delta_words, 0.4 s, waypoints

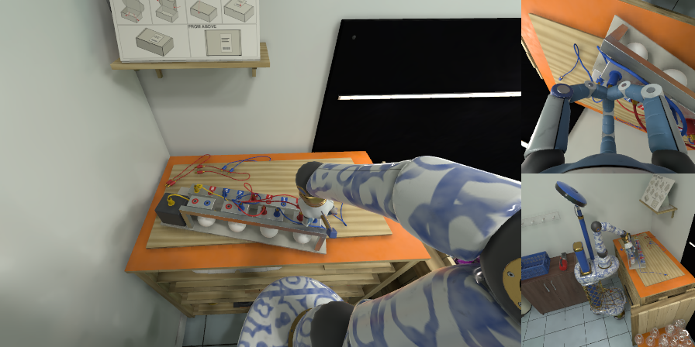R 172 550 364, 25 93 28, -95 18 25, 0, tips 0 -8 132, 5 3 131, -7 5 133. Base. Head -3 46. Camera 1597, 0 72 70, 100 0 0

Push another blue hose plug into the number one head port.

R right 1 down 5 away 2 tipaway 0 open 1t500510496i491495495m512493492 B500500500 E500501
